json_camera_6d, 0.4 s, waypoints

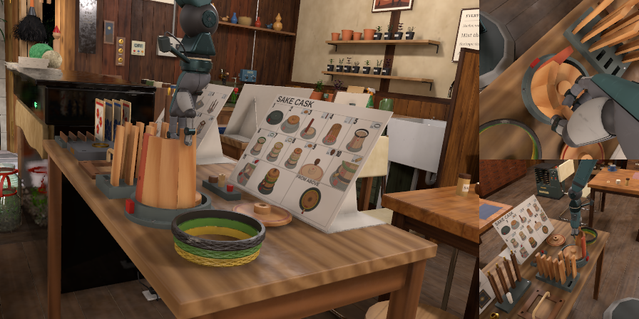R -94 -38 853, 26 91 -32, -49 41 77, 6, tips 19 58 116, 23 78 99, 4 80 105. Base. Camera 323, 9 -98 -20
{"arm": {"position": [-0.094, -0.038, 0.853], "rotation": [-0.832, 0.038, -0.554, -0.491, 0.412, 0.767], "gripper": 0.006, "thumb": [0.019, 0.058, 0.116], "index": [0.023, 0.078, 0.099], "middle": [0.004, 0.080, 0.105]}, "base": [0.000, 0.000, 0.000]}

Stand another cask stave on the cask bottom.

{"arm": {"position": [-0.095, -0.014, 0.855], "rotation": [-0.832, 0.039, -0.554, -0.491, 0.413, 0.767], "gripper": 0.000, "thumb": [0.020, 0.063, 0.113], "index": [0.023, 0.077, 0.099], "middle": [0.004, 0.079, 0.105]}, "base": [0.000, 0.000, 0.000]}
